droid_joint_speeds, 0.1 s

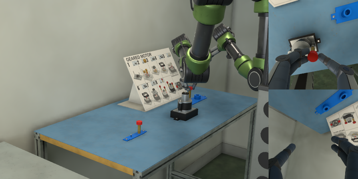R joints 25 -11 134 -51 -85 -76, 410 -499 262, 56 -47 -68, 60 80 -7, 89, tips 0 -54 145, 12 53 147, -12 53 147. L joints -47 26 79 34 -84 123, 425 -244 141, -1 1 -100, -30 -96 0, 20, tips 0 20 144, 12 -17 146, -12 -18 146. Torso joints 740. Base. Camera -541 1368 646, 61 -74 -27, -77 -64 1

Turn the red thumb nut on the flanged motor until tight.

[0.00, 0.00, 0.00, 0.00, 0.00, 0.00, 0.29, 0.000, 0.000, 0.000, 0.000, 0.000, 0.000, 0.000, 0.000, 0.000, -0.19, -0.19, 0.29, -1.09, 0.60, 1.83, 0.84, 0.000, 0.000, 0.000, 0.000, 0.000, 0.000, 0.000, 0.000, 0.000, 0.000, 0.000, 0.000, 0.00]
